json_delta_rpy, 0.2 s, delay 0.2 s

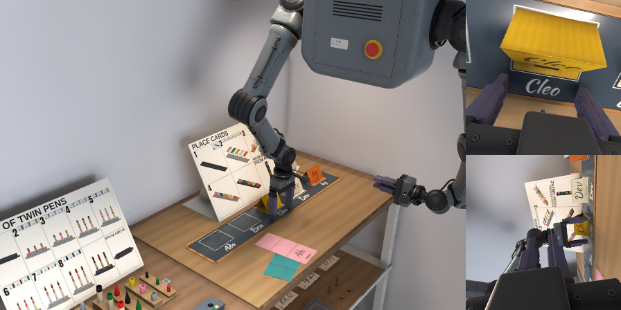R 255 23 183, 1 100 0, 0 0 -100, 16. L 107 319 37, 0 -1 -100, 100 -1 0, 94. Base. Camera -1274 -601 1004, 70 58 -42, 65 -76 1

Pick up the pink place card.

{"left": {"position": {"x": -9.7, "y": -56.5, "z": 14.4}, "rotation": {"roll": 0.0, "pitch": 0.0, "yaw": 0.9}}}
